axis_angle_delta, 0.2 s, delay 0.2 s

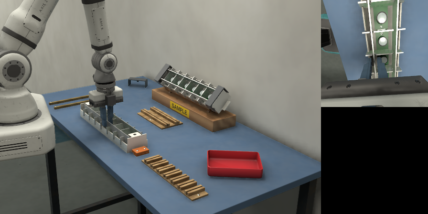R 372 70 48, 1 0 -100, 98 21 1, 12. Base. Camera 35 -1371 670, 33 87 -36, 94 -35 0

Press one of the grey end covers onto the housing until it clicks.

position: 0.7 3.3 3.5; rotation: 0.00 0.00 1.00 3.3
base: 0.0 0.0 0.0
